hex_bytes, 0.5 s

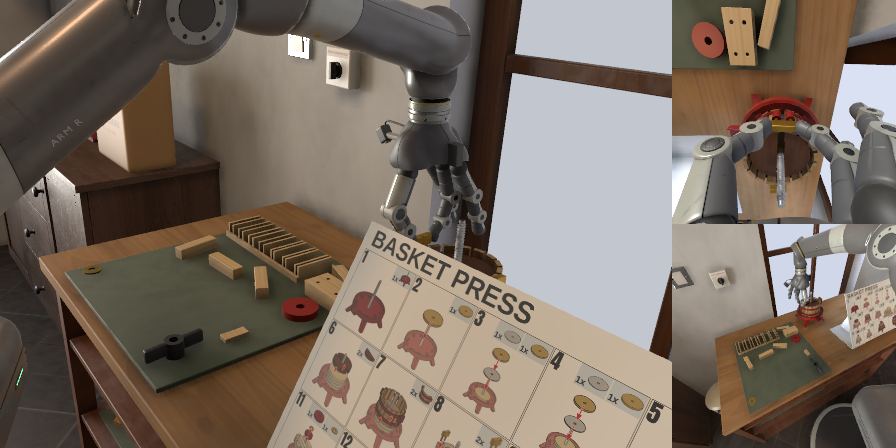R 145 356 857, 3 100 1, 81 -3 59, 28, tips 0 -27 175, 30 94 176, 0 24 178, -30 95 176. Base. Camera 1316, 1 38 93, 100 -3 0

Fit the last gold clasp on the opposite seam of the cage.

80280D83C80F8047FFE94800800800800800800800800800800800800800800800
